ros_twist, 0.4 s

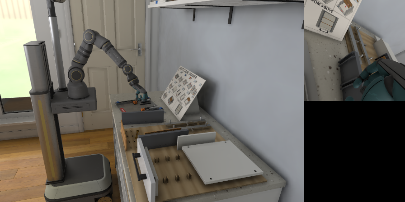R 454 -232 114, -4 -2 -100, 66 -75 -1, 10, tips 14 22 91, 15 53 91, 5 36 62. Base. Camera 182 -1472 627, 25 90 -37, 97 -26 2

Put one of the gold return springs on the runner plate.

twist: {linear: {x: -0.056, y: -0.164, z: 0.002}, angular: {x: 0.03, y: -0.02, z: 0.46}}
gripper: {position: 0.005}
thumb: {thumb_x: 0.001, thumb_y: 0.011, thumb_z: -0.003}
index: {index_x: 0.002, index_y: -0.007, index_z: -0.002}
middle: {middle_x: 0.000, middle_y: 0.000, middle_z: 0.000}
cmd_vel: {linear: {x: 0.000, y: 0.000}, angular: {z: 0.000}}
